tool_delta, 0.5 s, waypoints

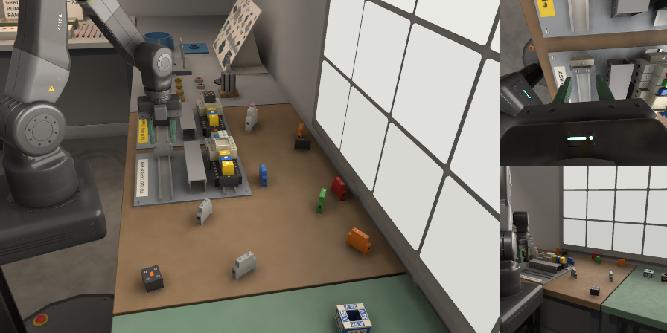R -226 567 1025, 0 100 0, 97 0 23, 45. Base. Camera 1494, 2 54 84, 100 -3 0

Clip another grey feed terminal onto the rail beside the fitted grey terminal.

R342546487500500440505 B500500500
